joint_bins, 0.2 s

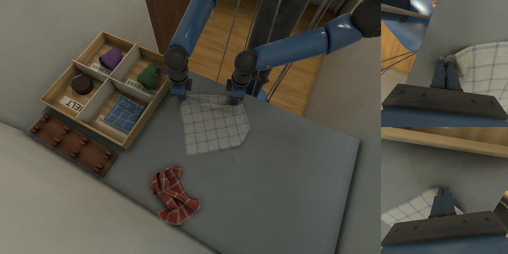R joints -4 -12 88 0 -75 -106, 336 -198 38, 0 0 -100, -94 -34 0, 2. L joints -57 -10 81 -2 -70 -12, 230 -4 14, 3 1 -100, 94 35 3, 7. Torso joints 835. Base. Camera 664 68 731, -30 -22 -93, -50 86 -4

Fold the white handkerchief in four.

128 128 128 128 128 128 0 131 129 127 128 128 124 13 128 128 128 128
